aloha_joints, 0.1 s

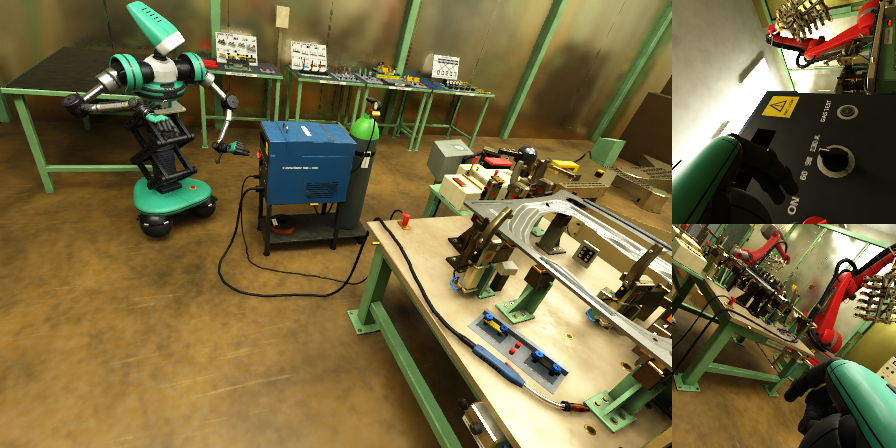R joints 3 62 4 133 33 -44 34, 534 -257 895, 49 11 -87, 85 18 50, 50, tips 15 2 124, 15 91 125, 6 43 75, -10 40 66, -22 39 60. L joints 43 44 -95 86 -67 -92 86, 504 279 657, 71 66 -23, -62 43 -66, 22, tips 15 -28 125, 24 -65 125, 6 -66 125, -10 -40 66, -21 -39 60. Torso joints 174. Base. Camera 2134 -1206 1631, -42 72 -55, 80 58 15
[0.744, 0.766, -1.649, 1.502, -1.161, -1.608, 1.503, 0.23, 0.015, -0.028, 0.125, 0.024, -0.065, 0.125, 0.006, -0.066, 0.125, -0.010, -0.040, 0.066, -0.021, -0.039, 0.060, 0.052, 1.076, 0.074, 2.314, 0.571, -0.765, 0.599, 0.52, 0.015, 0.002, 0.124, 0.015, 0.091, 0.125, 0.006, 0.043, 0.075, -0.010, 0.040, 0.066, -0.022, 0.039, 0.060, 0.174, 0.000, 0.000, 0.000]

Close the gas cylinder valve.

[0.754, 0.766, -1.671, 1.531, -1.154, -1.629, 1.465, 0.23, 0.015, -0.028, 0.125, 0.024, -0.065, 0.125, 0.006, -0.065, 0.125, -0.010, -0.040, 0.066, -0.021, -0.039, 0.060, 0.052, 1.076, 0.075, 2.315, 0.571, -0.765, 0.599, 0.52, 0.015, 0.002, 0.124, 0.015, 0.091, 0.125, 0.006, 0.043, 0.074, -0.010, 0.040, 0.066, -0.021, 0.039, 0.060, 0.173, 0.000, 0.000, 0.000]
